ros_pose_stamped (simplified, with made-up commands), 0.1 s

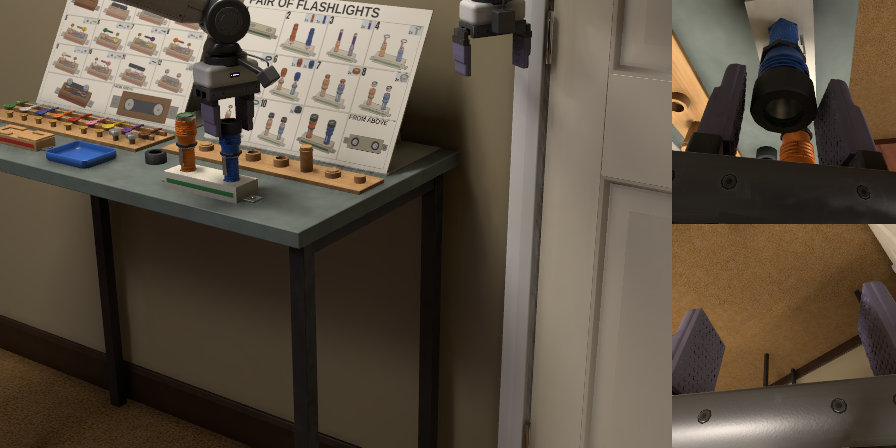R 104 -251 207, 0 -3 -100, 4 -100 3, 94. L 193 173 122, -1 0 -100, -31 95 0, 49. Base. Camera -1505 541 609, 89 -29 -36, -31 -95 -1
right_pose: {position: {x: 0.1041, y: -0.2509, z: 0.2066}, orientation: {x: 1.000, y: 0.019, z: 0.000, w: 0.017}}
right_gripper: {position: 0.0940}
left_pose: {position: {x: 0.1932, y: 0.1729, z: 0.1221}, orientation: {x: 0.157, y: -0.988, z: -0.001, w: 0.002}}
left_gripper: {position: 0.0487}
base: {forward: 0.0000, left: 0.0000, turn_left: 0.000}

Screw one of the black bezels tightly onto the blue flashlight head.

right_pose: {position: {x: 0.1038, y: -0.2508, z: 0.2066}, orientation: {x: 1.000, y: 0.019, z: 0.000, w: 0.017}}
left_pose: {position: {x: 0.1927, y: 0.1726, z: 0.1221}, orientation: {x: 0.155, y: -0.988, z: 0.001, w: 0.001}}
base: {forward: -0.0001, left: -0.0001, turn_left: 0.000}
